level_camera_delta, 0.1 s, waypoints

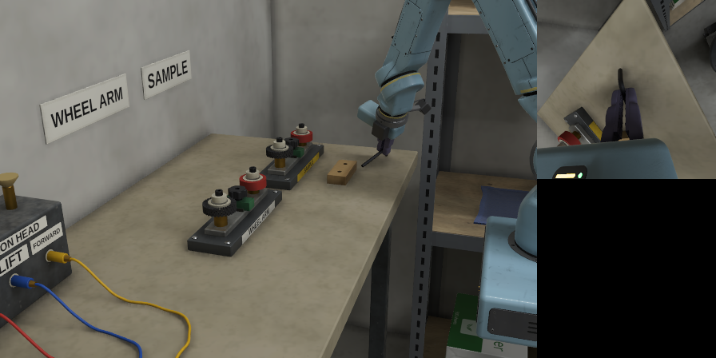R 251 456 1360, -4 90 44, 67 35 -65, 5. Camera 1337, -1 36 93, 100 3 0

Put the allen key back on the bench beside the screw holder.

R504503498497499501499
